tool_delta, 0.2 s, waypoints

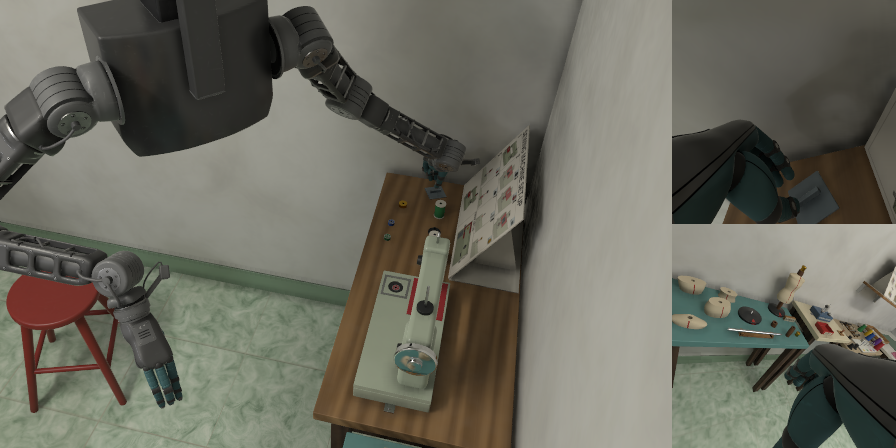R -315 1086 736, 0 100 0, 52 0 -86, 96, tips 15 -12 123, 21 106 124, 4 106 125, -13 107 122. L 330 1300 1599, -1 100 7, 19 7 -98, 20, tips 15 -30 124, 23 -64 125, 6 -64 125, -10 -40 67. Base. Camera 1355, 1 68 73, 100 -2 0

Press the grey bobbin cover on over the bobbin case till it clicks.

R500500500 L506494509501500497499t500500500i500500500m500501500r500500500 B500500500
